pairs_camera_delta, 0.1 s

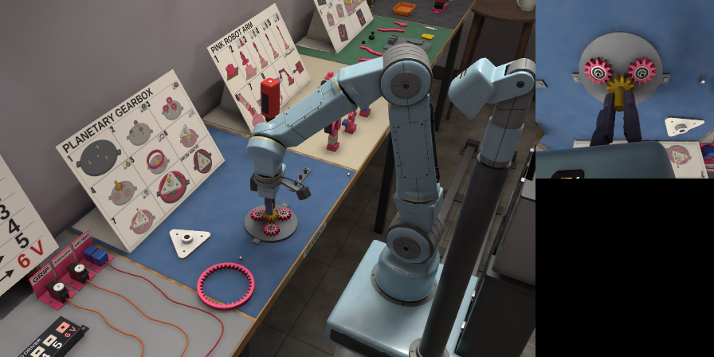R 5 73 1256, 2 78 63, -29 61 -74, 12. Base. Camera 900, -1 -78 -62

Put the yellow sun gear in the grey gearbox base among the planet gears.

position x=+0 y=+5 z=+4 grip=-12 | base forward=+0 left=+0 turn_left=+0.0
